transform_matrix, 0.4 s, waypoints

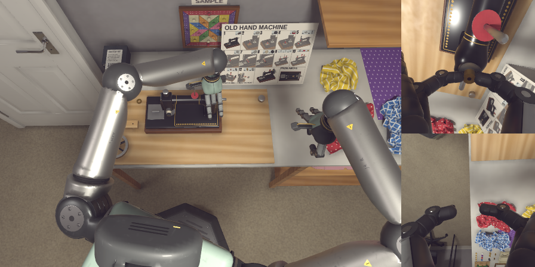R 544 -270 379, 0 0 -100, 89 45 0, 30, tips 0 -25 129, 23 102 129, 0 23 131, -23 103 129. L 643 113 218, -1 -1 -100, 82 57 -1, 12, tips 0 17 128, 23 -93 137, 0 -12 130, -23 -92 138. Base. Camera 154 -66 1199, 31 14 -94, 40 -92 -1
right matrix: -0.448 0.894 -0.003 0.544 0.894 0.448 -0.001 -0.270 0.001 -0.003 -1.000 0.379; gripper: 0.030; thumb: 0.000 -0.025 0.129; index: 0.023 0.102 0.129; middle: 0.000 0.023 0.131; ring: -0.023 0.103 0.129
left matrix: -0.573 0.819 -0.007 0.643 0.819 0.573 -0.009 0.113 -0.003 -0.011 -1.000 0.218; gripper: 0.012; thumb: 0.000 0.017 0.128; index: 0.023 -0.093 0.137; middle: 0.000 -0.012 0.130; ring: -0.023 -0.092 0.138
base: 0.000 0.000 0.000

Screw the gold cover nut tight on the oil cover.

right matrix: -0.448 0.894 -0.003 0.544 0.894 0.448 -0.001 -0.270 0.000 -0.003 -1.000 0.379; gripper: 0.031; index: 0.023 0.103 0.129
left matrix: 0.159 0.987 -0.004 0.643 0.987 -0.159 -0.011 0.116 -0.012 -0.002 -1.000 0.218; gripper: 0.000; thumb: 0.000 0.011 0.126; index: 0.023 -0.085 0.143; middle: 0.000 -0.002 0.126; ring: -0.023 -0.085 0.142
base: 0.000 0.000 -0.001
